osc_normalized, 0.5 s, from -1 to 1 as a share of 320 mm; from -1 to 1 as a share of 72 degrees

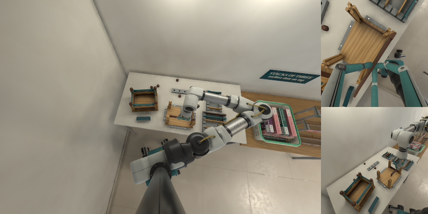R 245 -287 215, 1 -2 -100, -88 47 -2, 1, tips 0 -10 199, 3 3 199, -5 3 198. Base. Camera 32 -30 1134, 36 -13 -92, -34 -94 0

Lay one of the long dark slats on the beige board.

[0.001, 0.002, -0.054, -0.001, -0.006, 0.000, 0.88, 0.000, 0.000, 0.000, 0.000, 0.000, 0.000, 0.000, 0.000, 0.000, 0.000, 0.000, 0.000]
